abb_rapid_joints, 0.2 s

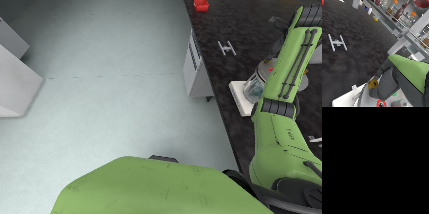R joints 54 27 78 -101 26, 640 -425 1036, 0 0 -100, 72 -69 0, 12, tips 14 28 124, 16 64 125, 6 45 63, -10 43 56. Torso joints 669. Base. Camera 115 9 1407, 48 6 -87, 13 -99 0
MoveAbsJ [53.8,27.0,78.2,-101.1,26.4], vmax, fine, tool0;
g_MoveTo 11.8;
Set_thumb [14.1,27.6,124.4];
Set_index [15.5,64.2,125.2];
Set_middle [6.3,44.6,62.6];
Set_ring [-9.9,43.1,56.0];
Set_torso [669.5];
Set_base [0.0,0.0,0.0];

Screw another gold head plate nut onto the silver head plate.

MoveAbsJ [52.5,27.2,80.1,-100.1,26.4], vmax, fine, tool0;
g_MoveTo 13.7;
Set_thumb [14.1,25.6,124.4];
Set_index [15.5,66.2,125.2];
Set_middle [6.2,44.2,63.3];
